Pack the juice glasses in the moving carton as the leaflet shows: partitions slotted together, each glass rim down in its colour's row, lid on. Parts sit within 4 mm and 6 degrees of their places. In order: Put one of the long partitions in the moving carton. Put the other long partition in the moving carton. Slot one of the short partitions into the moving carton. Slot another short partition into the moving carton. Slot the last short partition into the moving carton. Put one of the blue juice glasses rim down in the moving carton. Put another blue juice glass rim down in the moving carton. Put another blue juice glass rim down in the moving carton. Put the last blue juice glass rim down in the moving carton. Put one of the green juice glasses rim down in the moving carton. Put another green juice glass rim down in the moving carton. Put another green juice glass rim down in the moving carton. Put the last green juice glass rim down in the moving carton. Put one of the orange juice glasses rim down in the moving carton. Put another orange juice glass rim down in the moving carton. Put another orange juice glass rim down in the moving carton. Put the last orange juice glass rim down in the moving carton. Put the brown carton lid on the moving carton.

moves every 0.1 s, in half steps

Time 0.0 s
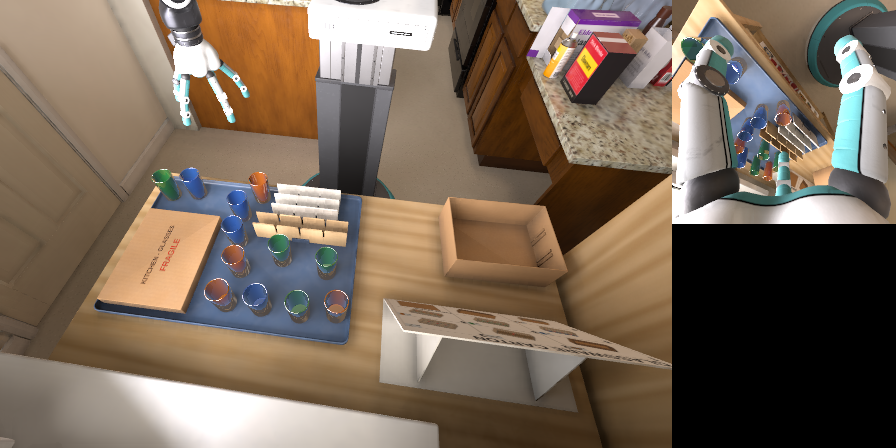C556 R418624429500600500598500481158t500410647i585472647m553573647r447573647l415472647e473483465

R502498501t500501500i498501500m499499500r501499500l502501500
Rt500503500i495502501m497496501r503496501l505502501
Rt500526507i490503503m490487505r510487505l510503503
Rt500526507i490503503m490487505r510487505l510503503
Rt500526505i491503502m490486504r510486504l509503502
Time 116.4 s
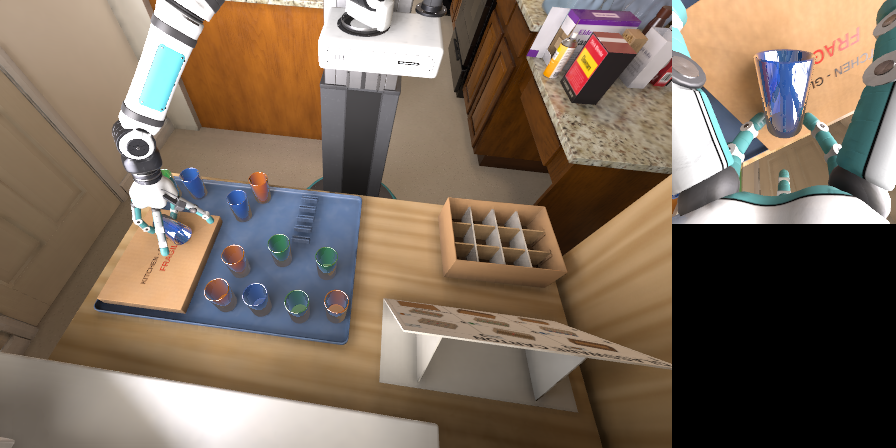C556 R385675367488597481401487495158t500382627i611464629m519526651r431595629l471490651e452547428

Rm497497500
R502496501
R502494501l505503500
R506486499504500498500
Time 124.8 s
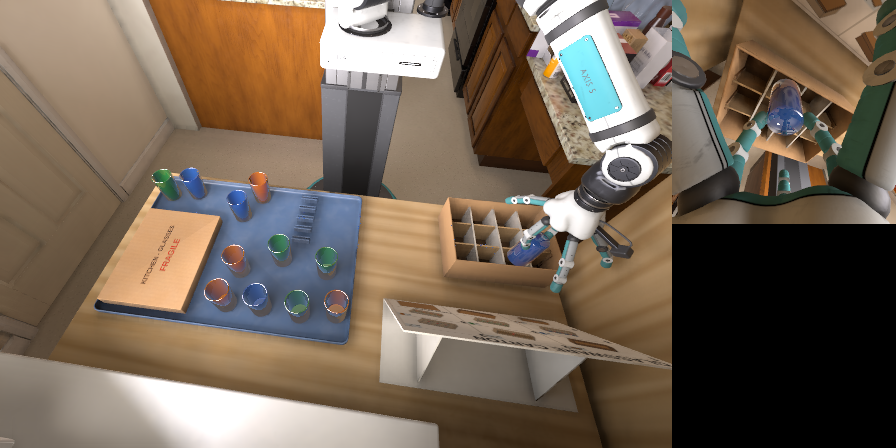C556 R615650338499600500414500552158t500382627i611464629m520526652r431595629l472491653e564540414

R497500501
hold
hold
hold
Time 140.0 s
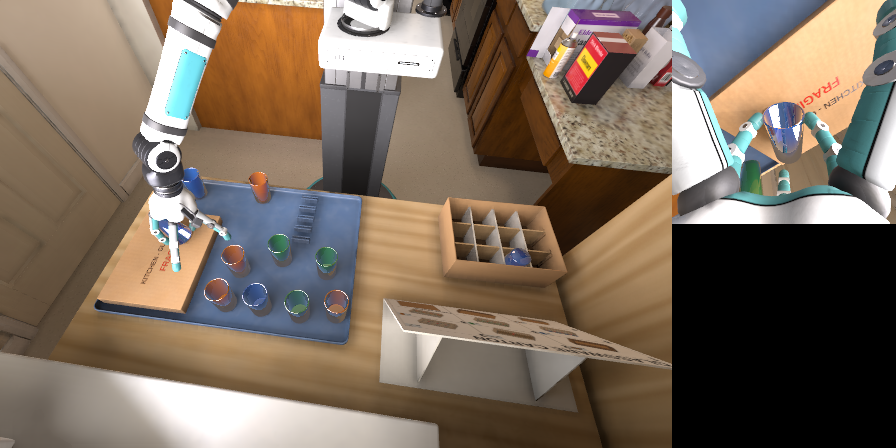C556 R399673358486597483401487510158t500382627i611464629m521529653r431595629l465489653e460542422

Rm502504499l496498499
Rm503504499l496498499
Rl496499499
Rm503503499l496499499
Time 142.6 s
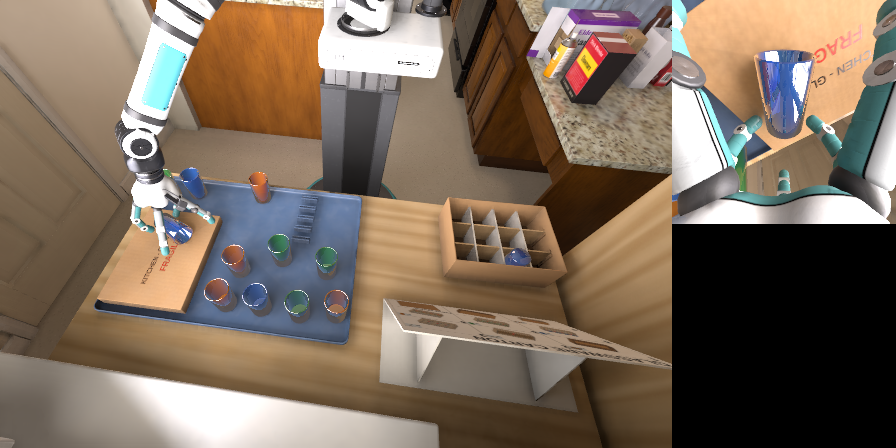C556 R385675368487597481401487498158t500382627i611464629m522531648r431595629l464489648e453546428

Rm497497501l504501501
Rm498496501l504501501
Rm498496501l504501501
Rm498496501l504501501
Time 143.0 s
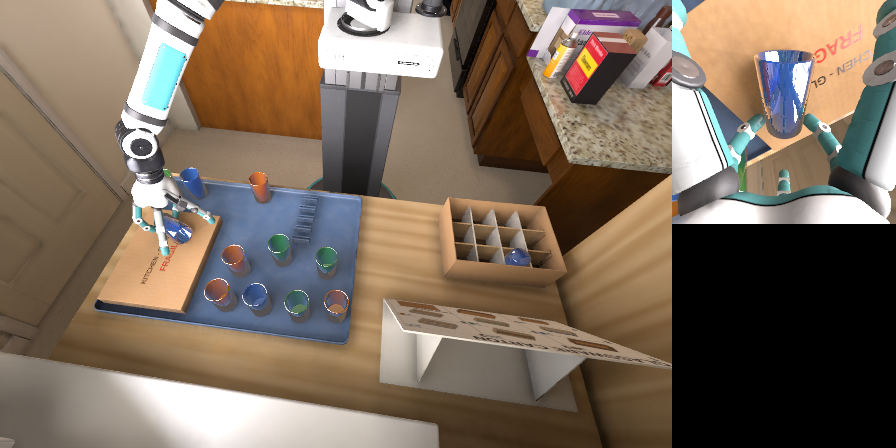C556 R385675368487597481401487498158t500382627i611464629m520527649r431595629l468490649e453546428

Rm497497501l504501501
Rm497497501l504502501
Rm497497501l504502501
hold
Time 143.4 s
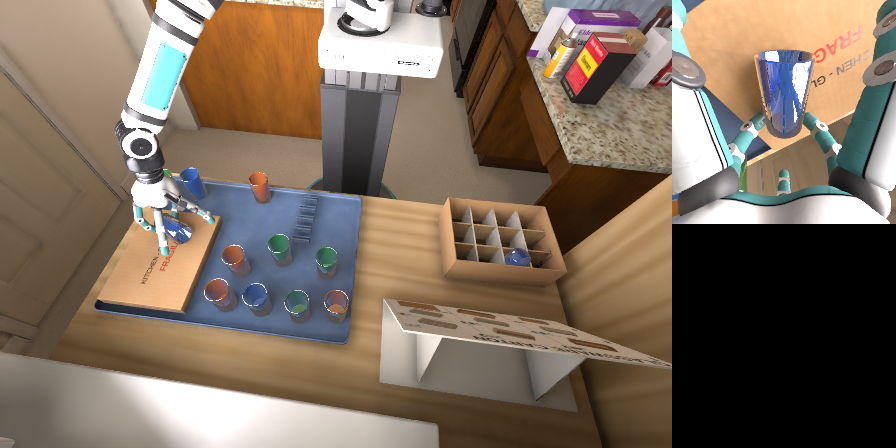C556 R385675368487597481401487498158t500382627i611464629m519526651r431595629l471490651e453546428

R503498502m497497500l504502500
Rm496497500l504502500
R502496501m496497500l504503500
R502494501501500498500m495496500l505503500
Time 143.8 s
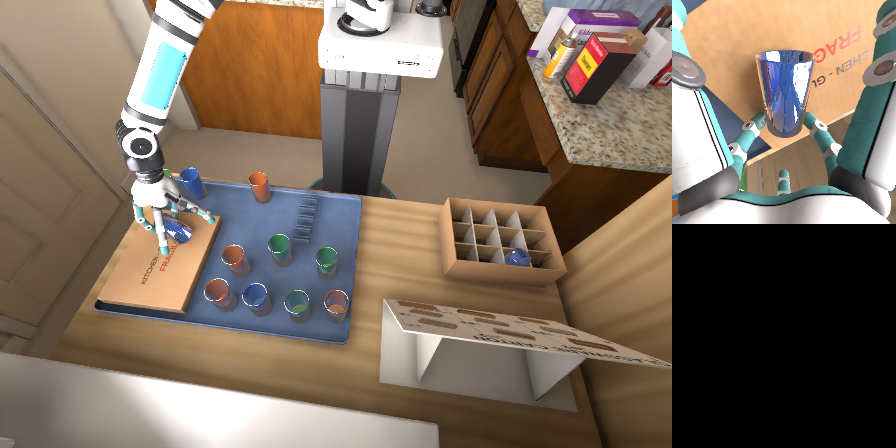C556 R385675368487597481401487498158t500382627i611464629m519526653r431595629l472491652e453546428

R506486499505500496500m495496499
R508478496509502494500
R511468491514502490500
R515462486519500486500
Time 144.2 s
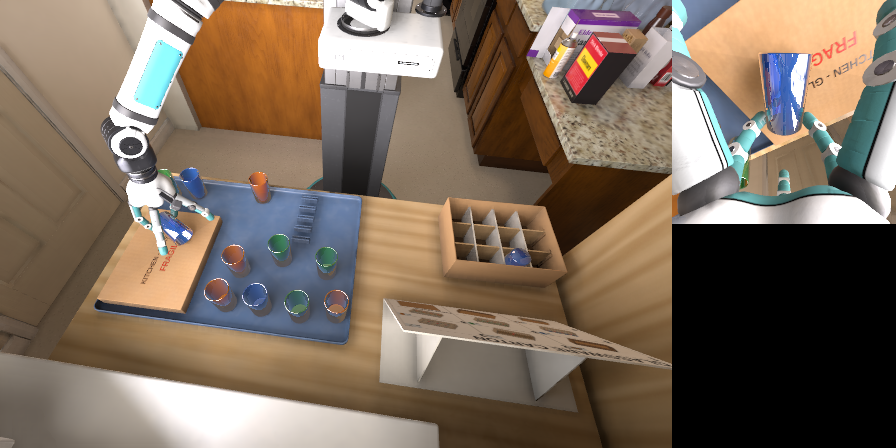C556 R387670367493599490400493498158t500382627i611464629m518526653r431595629l471491653e454546427

R521460483521500487500
R525460481517500490500
R532464478510500492500
R536470479
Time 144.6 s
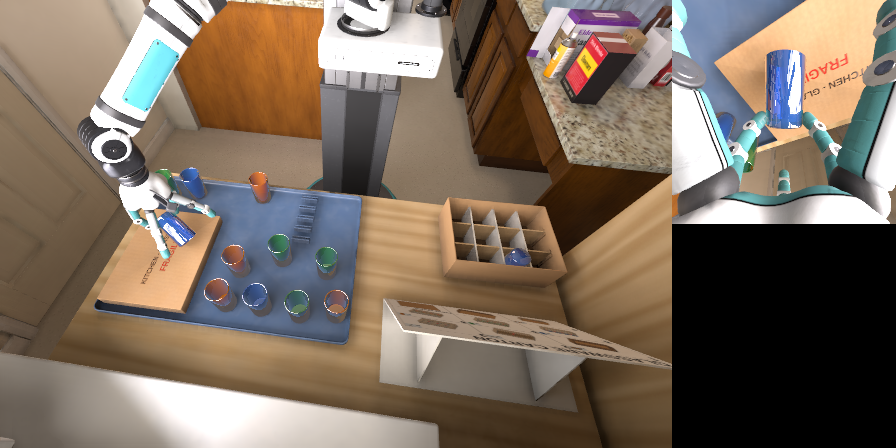C556 R393662362500600500400500498158t500382627i611464629m518526653r431595629l471490653e456548423

R540476476499500497500
R541482475
R541490475498500496500
R541498475
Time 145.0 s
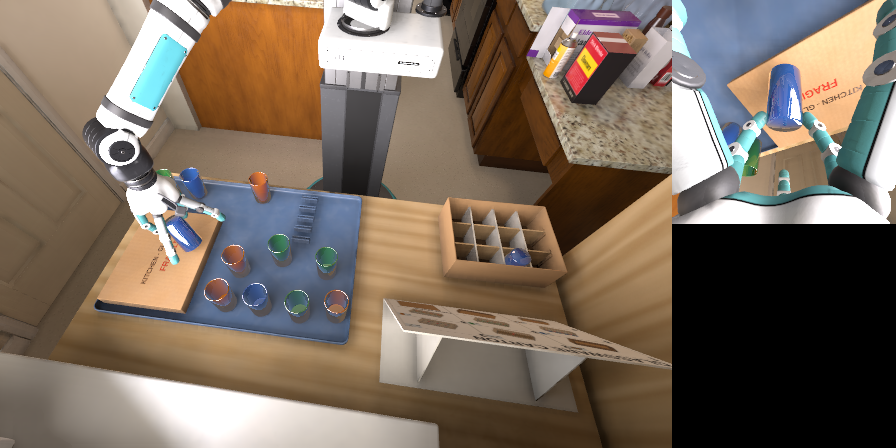C556 R400660357502600499400502498158t500382627i611464629m518526653r431595629l471490653e460545421

R537502477498500496500
R532504481
R522504489
R511498495
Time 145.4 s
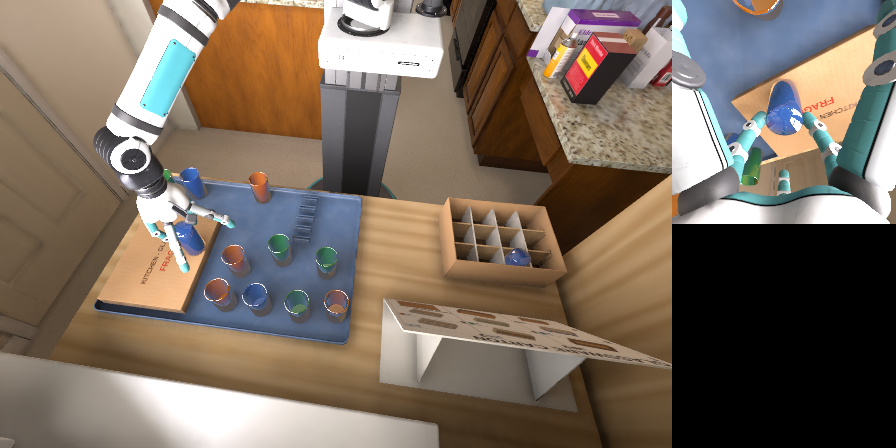C556 R407661353504600498400503498158t500382627i611464629m519526653r431595629l471490653e463544419

R503488499
R502476501
R501454503
R503438502
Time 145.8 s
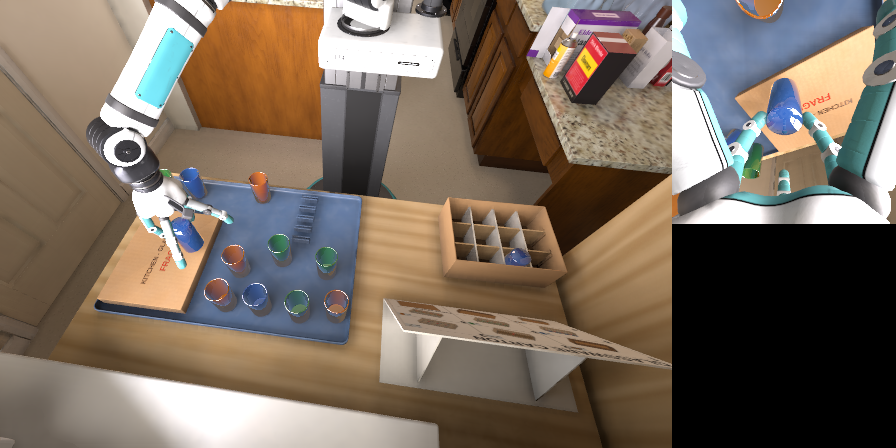C556 R407654353504600498400504498158t500382627i611464629m518526653r431595629l471490653e463541420

R516424501
R534424499500502500500
R570444497500506500500
R602470496500508500500
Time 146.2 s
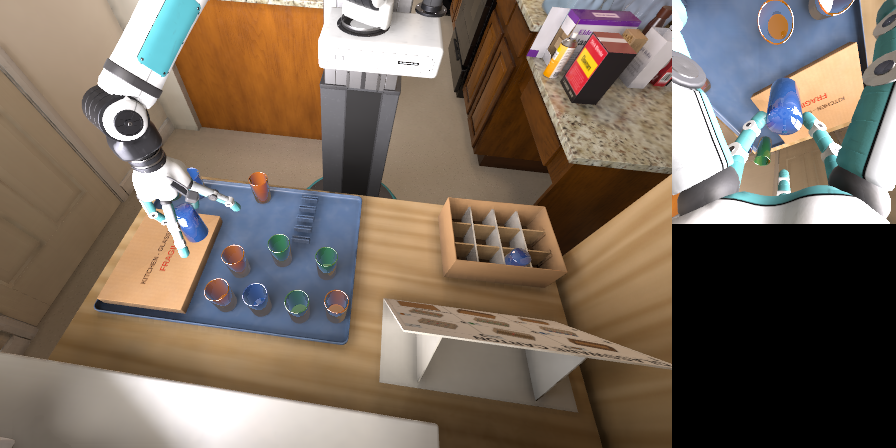C556 R415642352503600498400503500158t500382627i611464629m518526653r431595629l471490653e469529422

R620488494502510501500
R623496494502512501500
R623498494501510498500
R623498494501510498500
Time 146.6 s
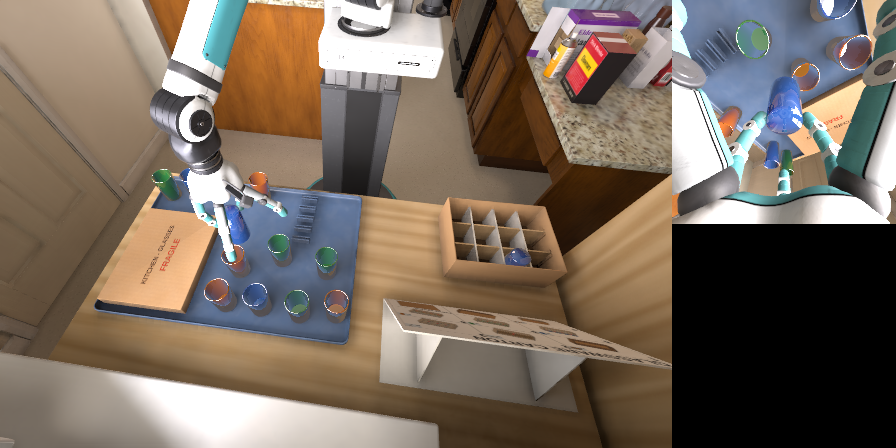C556 R444641350503600498400503509158t500382627i611464629m518526653r431595629l471490653e482518422

R623498494501510498500
R623498494500510500500
R623498494500510500500
R622498495501510498500
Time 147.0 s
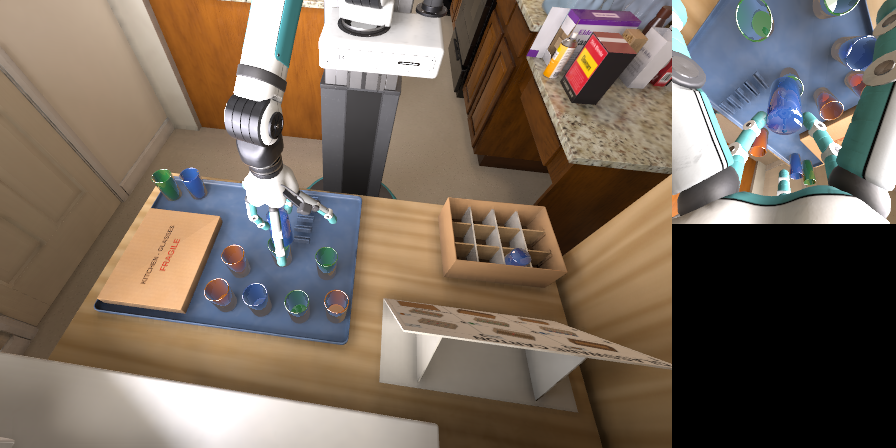C556 R468641348502600499401502515158t500382627i611464629m518526653r431595629l471490653e495512422

R622498495501510498500
R623498494500512500500
R623498494500512500500
R620498494501510498500
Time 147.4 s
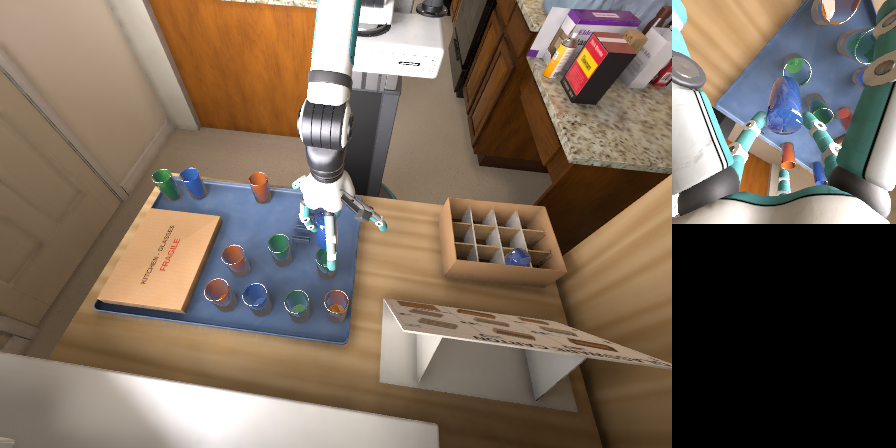C556 R498641347501600499403501525158t500382627i611464629m518526653r431595629l471490653e507509421

R620498494501510498500
R622500495500510500500
R622498495498510499500
R620498494499510497500
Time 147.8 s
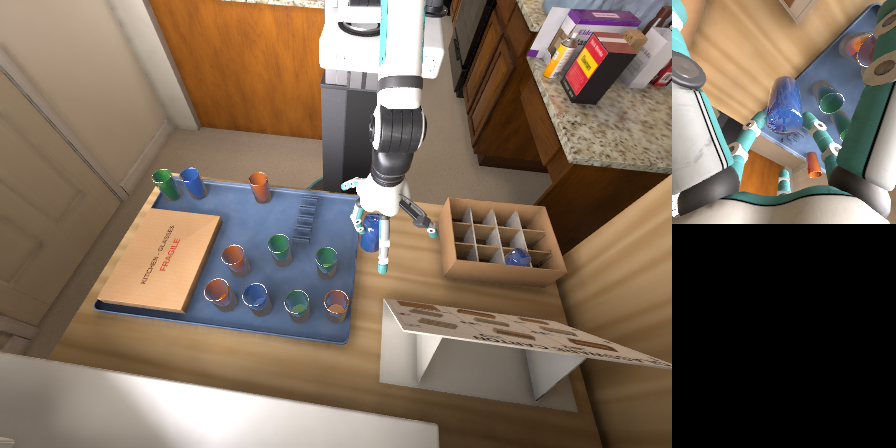C556 R525641345501600499405501532158t500382627i611464629m518526653r431595629l471490653e519509421

R618498493501510498500
R620498494500510500500
R620498494500510500500
R620498494500510500500
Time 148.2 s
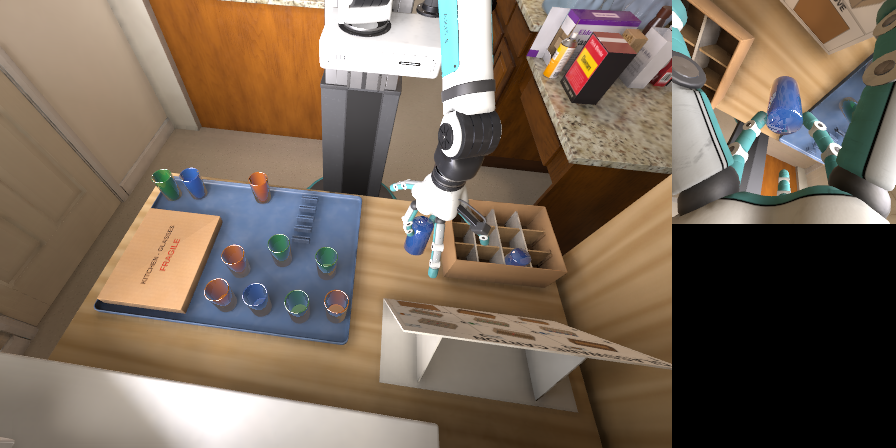C556 R551642343500600500408500540158t500382627i611464629m518526653r431595629l471490653e531512419

R620498494501510498500
R620498494501510498500
R620498494498510499500
R619498496498510499500
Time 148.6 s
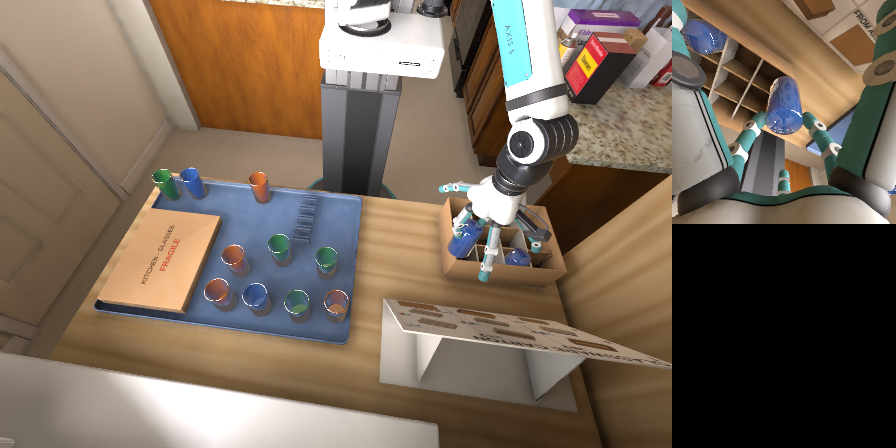C556 R578642341500600500412500547158t500382627i611464629m518526653r431595629l471490653e544518418

R609498496500510500500
R593498498501508498500
R569498498499506497500
R546496500498504499500
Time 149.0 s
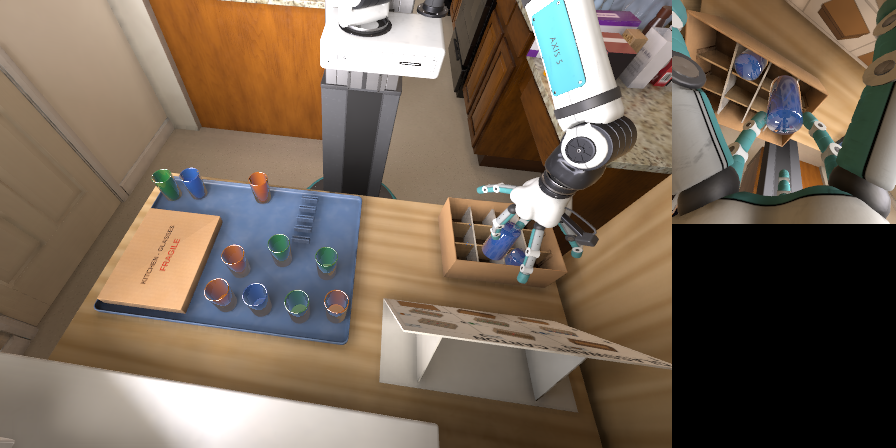C556 R596642340500600500414500552158t500382627i611464629m518526653r431595629l471490653e554525417

R522496500
hold
hold
R499496502
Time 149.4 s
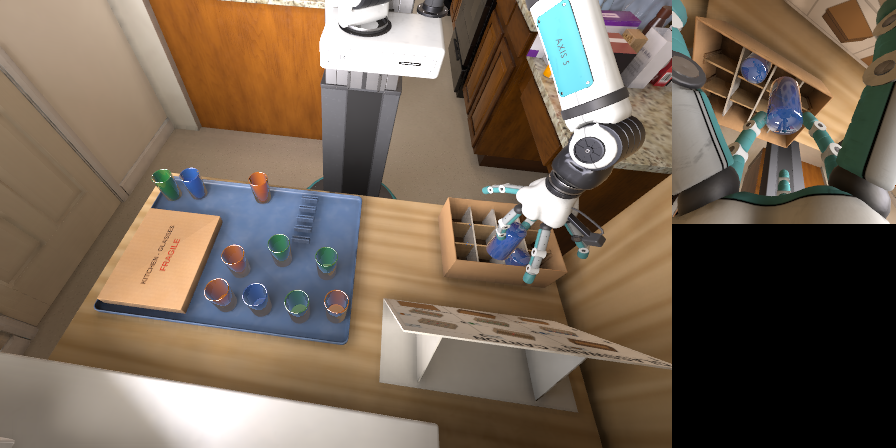C556 R598642340500600500415500552158t500382627i611464629m518526653r431595629l471490653e555526417

hold
hold
hold
hold
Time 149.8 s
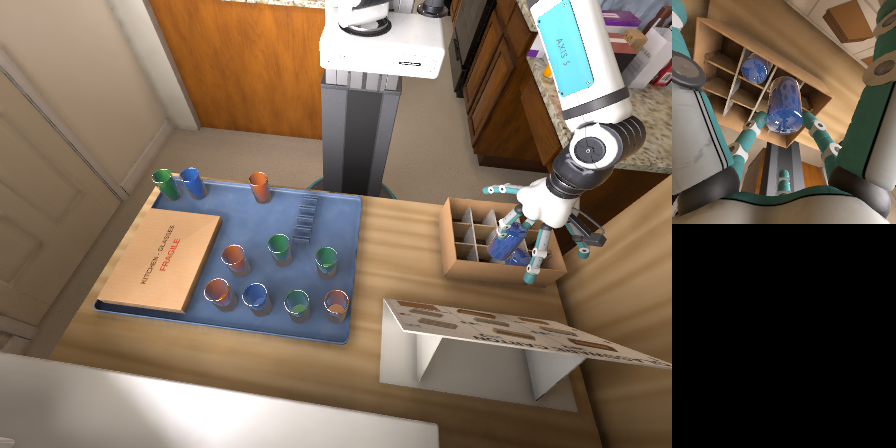C556 R599642340500600500415500552158t500382627i611464629m518526653r431595629l471490653e555526417

R496496502
R495496504
R495496504
hold
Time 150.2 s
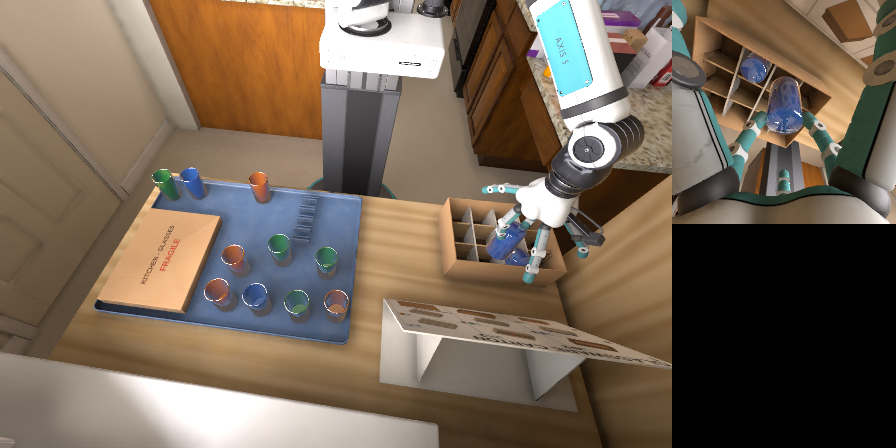C556 R598642340500600500415500552158t500382627i611464629m518526653r431595629l471490653e555526417

hold
hold
R499506512502500501500
R500516517
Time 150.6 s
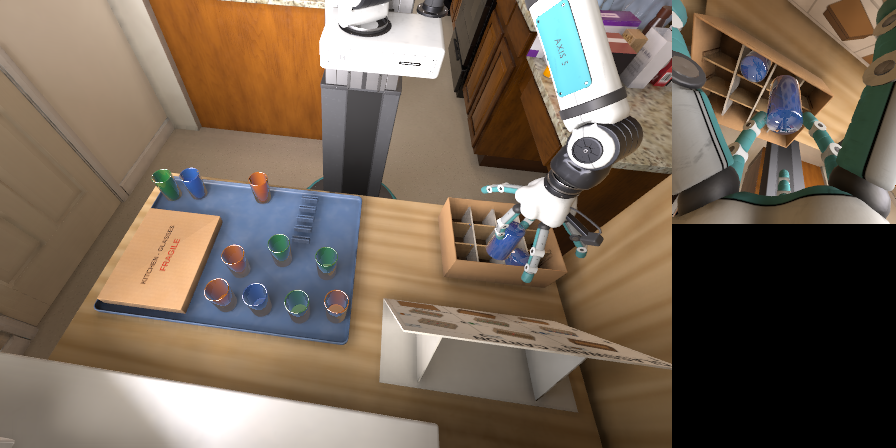C556 R598643341500600501415499552158t500382627i611464629m518526653r431595629l471490653e555526417

R501524513500498500500
R499528504
R497526498
R496518495
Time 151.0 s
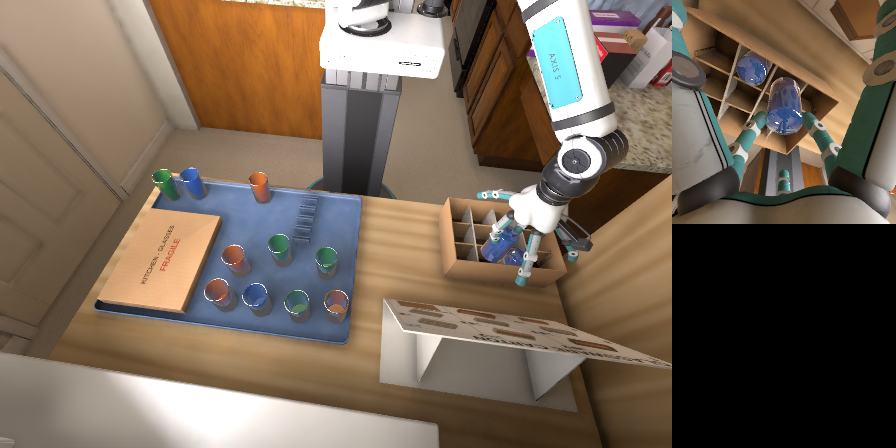C556 R598649342500600500414500551158t500382627i611464629m518526653r431595629l471490653e556529415

R497508498
hold
hold
hold
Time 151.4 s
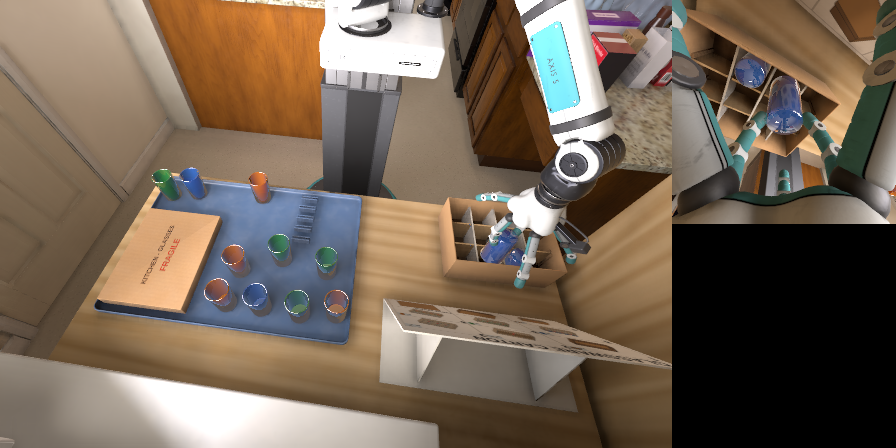C556 R598650341500600500414500551158t500382627i611464629m518526653r431595629l471490653e556530415

hold
R499500502
R498502499
R498508499
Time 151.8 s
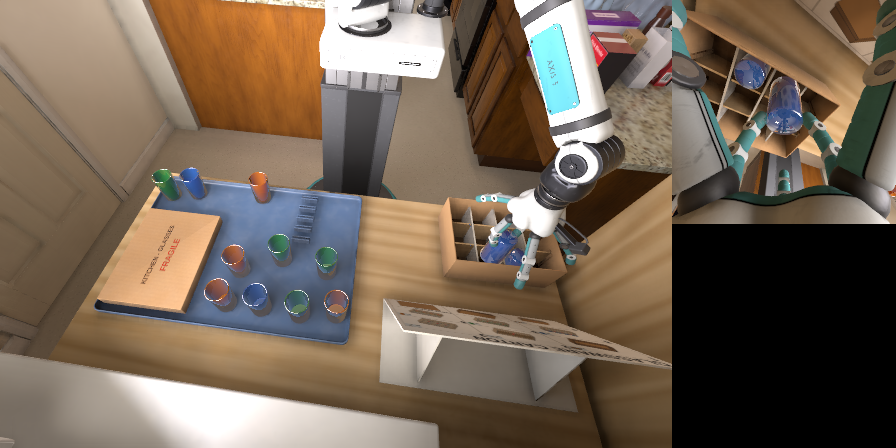C556 R598651341500600500414500551158t500382627i611464629m518526653r431595629l471490653e556530414

R499512502
R498508503
hold
hold
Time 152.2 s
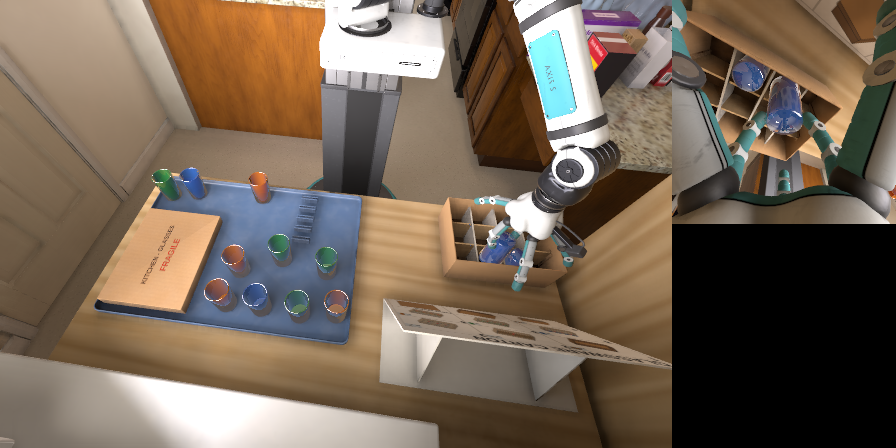C556 R598653341500600500414500551158t500382627i611464629m518526653r431595629l471490653e557532414

hold
R499498502
hold
hold
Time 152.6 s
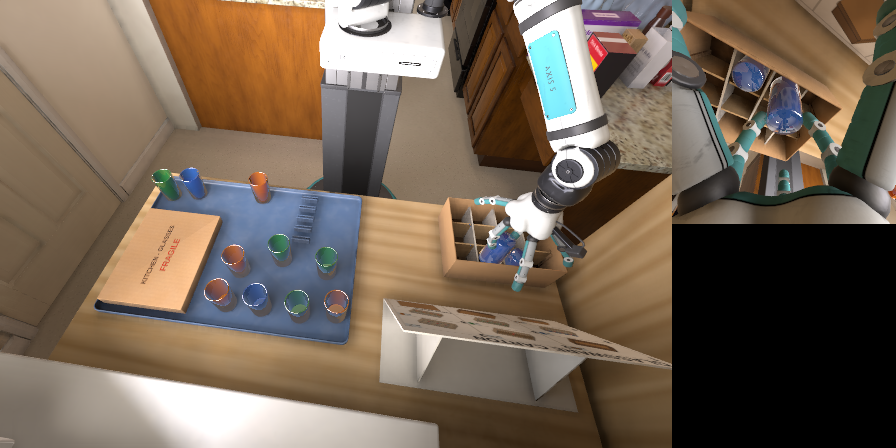C556 R598653341500600500414500551158t500382627i611464629m518526653r431595629l471490653e557532414

hold
R499512502498502499500
R499530502
R499542502
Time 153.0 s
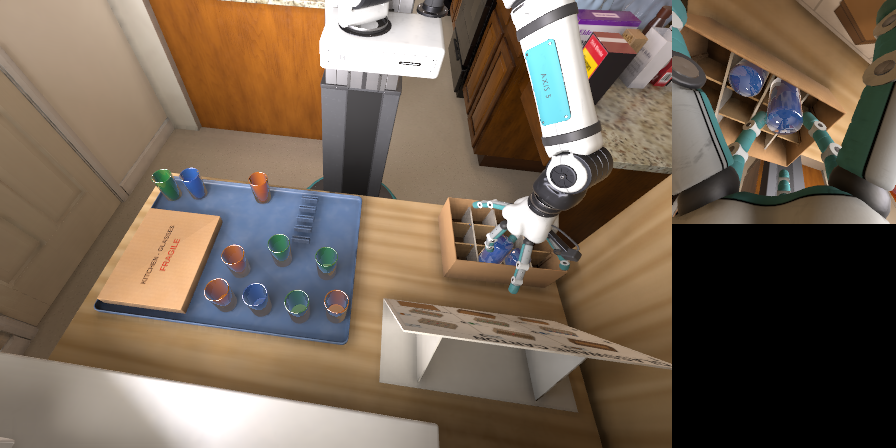C556 R598658341500600500415500552158t500382627i611464629m518526653r431595629l471490653e557534413

R499544502
R499540502
R499534502
R498524503
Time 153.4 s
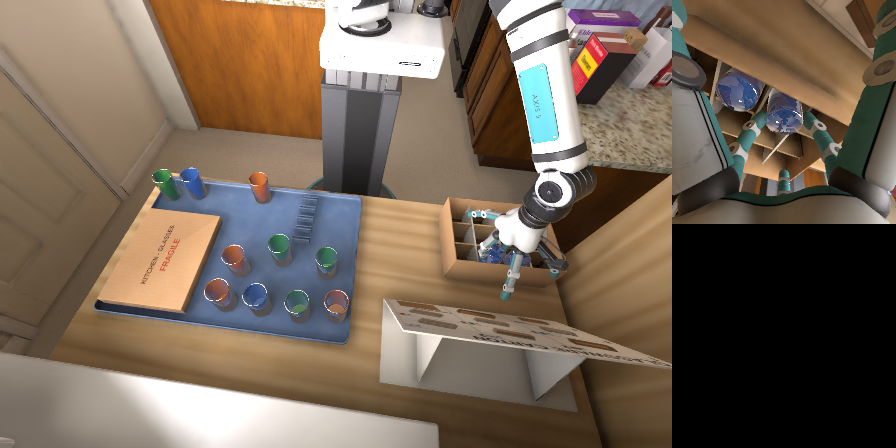C556 R599666340500600500415500552158t500382627i611464629m518526653r431595629l471490653e559540411

R498514503
R499506502
R499502502
R500500500
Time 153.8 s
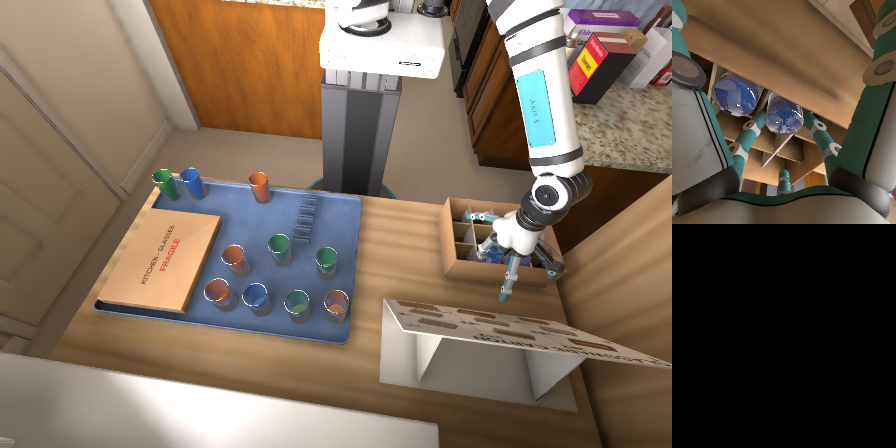C556 R599668340500600500415500552158t500382627i611464629m519526653r431595629l472490653e559541410

R501500498
hold
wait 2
Rm503504500l496499500
hold
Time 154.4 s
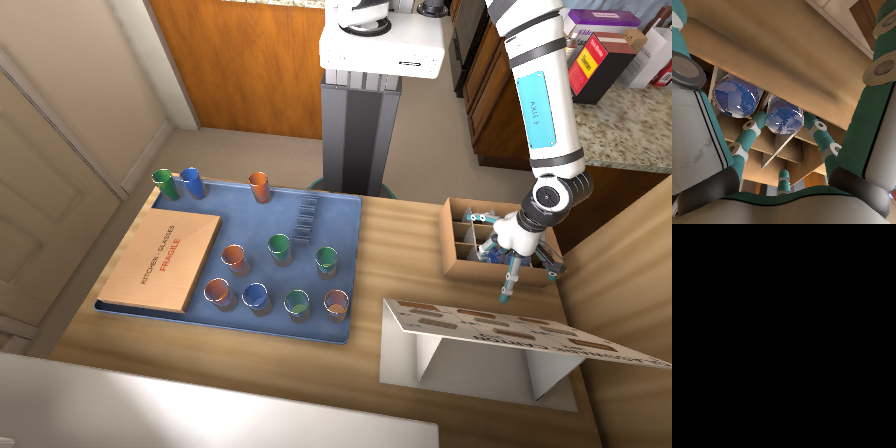C556 R599669340500600500415500552158t500382627i611464629m519527653r431595629l472490653e559542410

Rl496499500
Rm503504500l496499500
Rm503504499l496499499
R497498501l496499499
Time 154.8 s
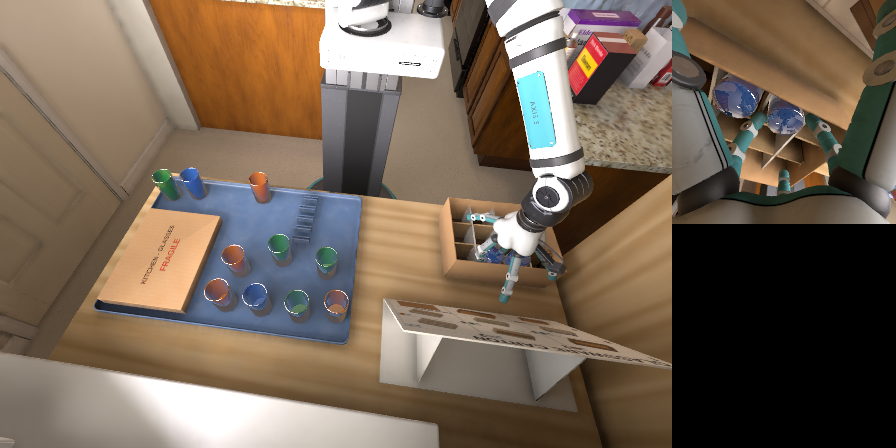C556 R599669340500600500415500552158t500382627i611464629m522531653r431595629l468489653e559542410

Rl496499499
Rm500500499l495498500
Rm501502499l496499499
Rm503504499l496499499
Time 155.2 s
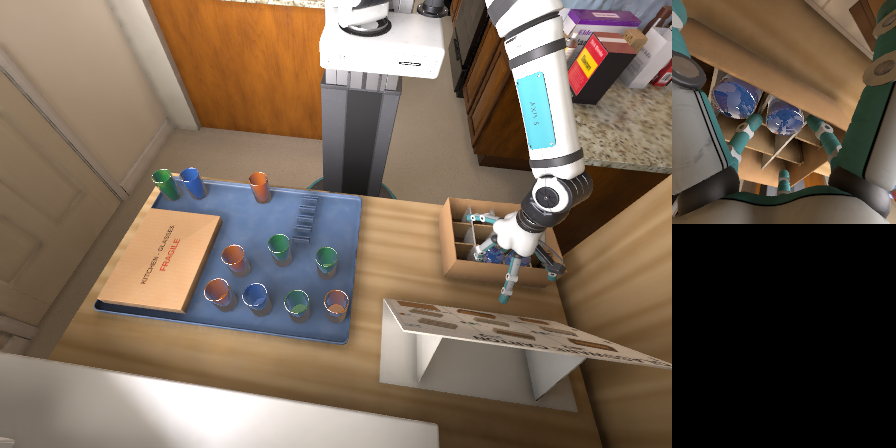C556 R599669340500600500415500552158t500382627i611464629m524533652r431595629l463488652e559542410

Rl496499499
Rm503503499l496499499
R498494503m502503498l495498498
R496474502m501502498l496499498
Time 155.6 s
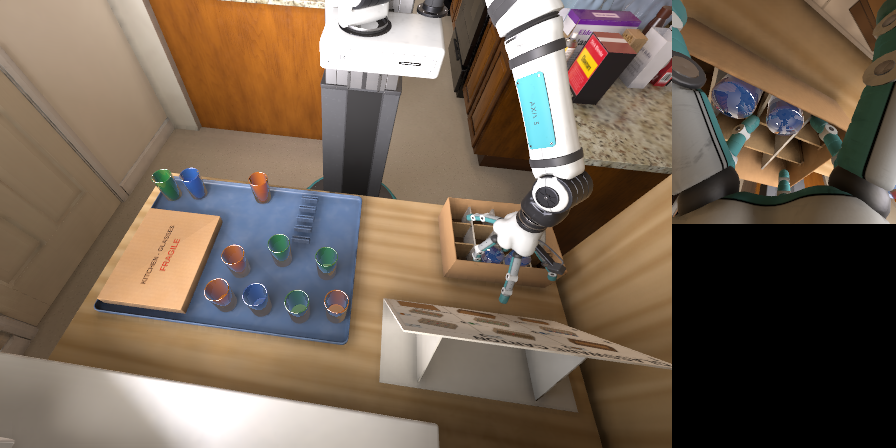C556 R599669340500600500415500552158t500382627i611464629m527537650r431595629l459487650e559542410

R486454500500494500500m500500498l499500498
R455458496500472500500m499498498l502501498
R422476491500446500500m498497498l502501498
R395488484500428500500
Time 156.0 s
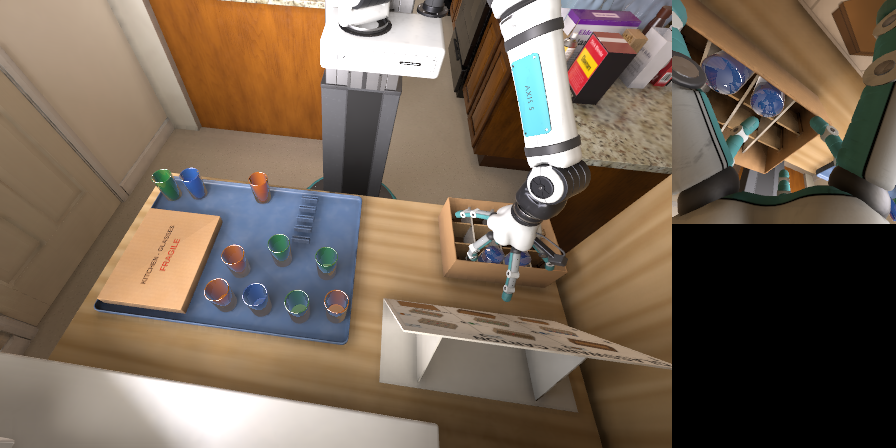C556 R590661338500600500406500533158t500382627i611464629m526536648r431595629l459487647e554535410

R380492484500420500500
R376494484500418500500
R376494484500418500500
R376494484500416500500
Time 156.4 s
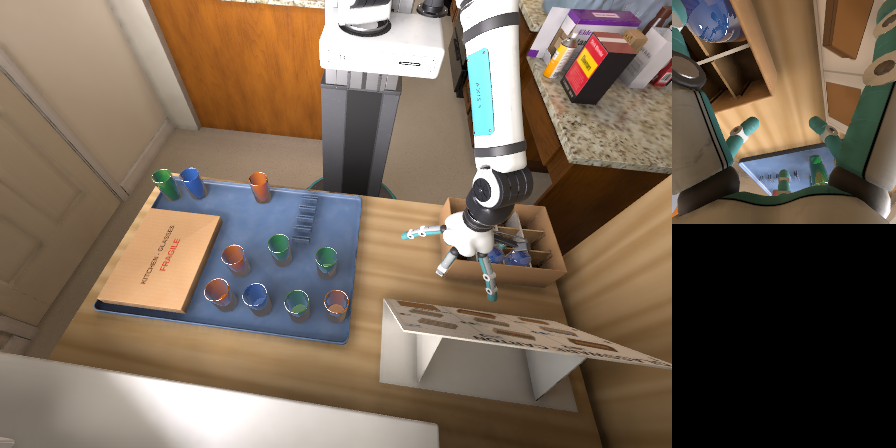C556 R564660334501600500404501473158t500382627i611464629m525535647r431595629l459487647e541530408

R374496482499416502500
R374496482499418502500
R376494484499418502500
R376494484499416502500
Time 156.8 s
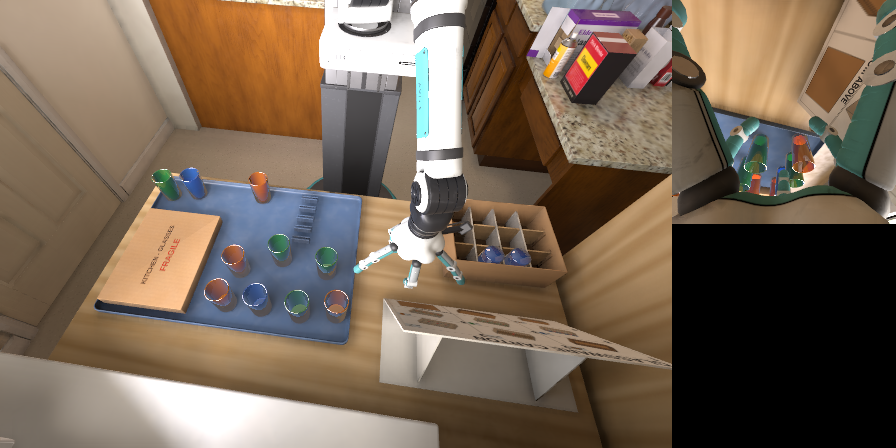C556 R537660330501600500438501422158t500382627i611464629m525535647r431595629l459487647e527529406

R376496484499416502500
R376496484500418500500
R376494484500418500500
R375494481499416502500
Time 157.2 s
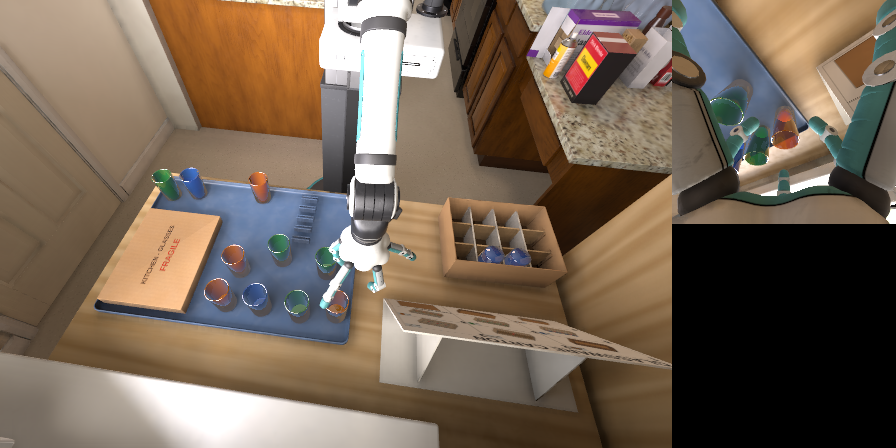C556 R510659326502600500495500400158t500382627i611464629m525535647r431595629l459487647e513531404

R376496484499416502500
R376496484499416502500
R376496484499418502500
R376494484499418502500
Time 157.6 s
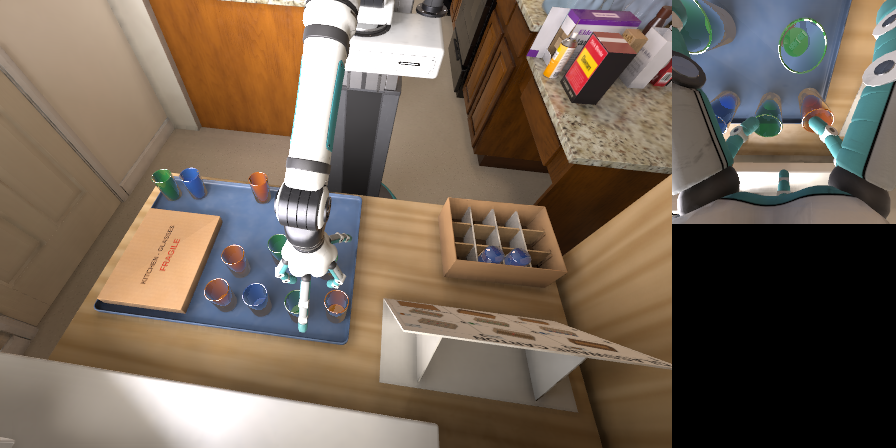C556 R483659322501600500555500417158t500382627i611464629m525535647r431595629l459487647e500537403

R379496483499418502500
R388496484499424502500
R400496488499432502500
R424496492499448502500
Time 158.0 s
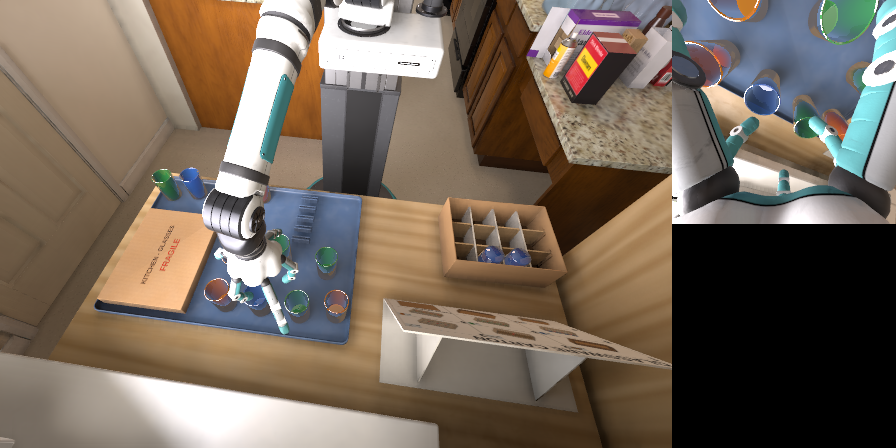C556 R461658318501600500589500454158t500382627i611464629m525535647r431595629l459487647e489547402

R448498494499466502500
R475498498499482502500
hold
hold
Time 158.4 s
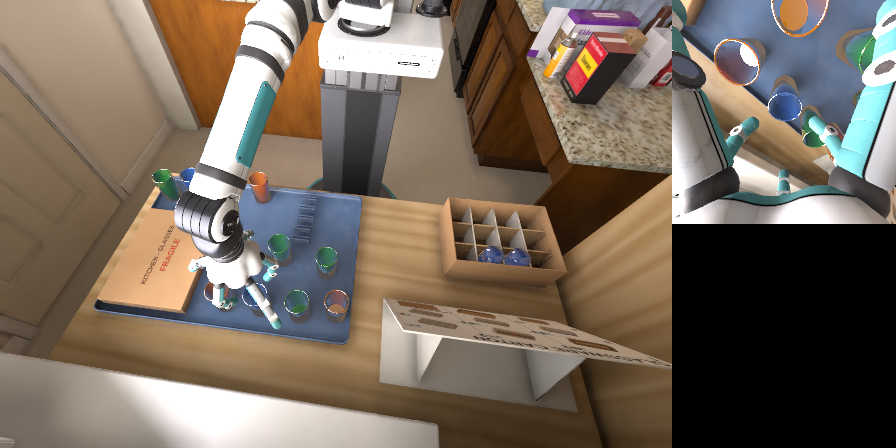C556 R451658317500600500597500476158t500382627i611464629m525535647r431595629l459487647e486551402

hold
hold
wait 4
R502498501
hold
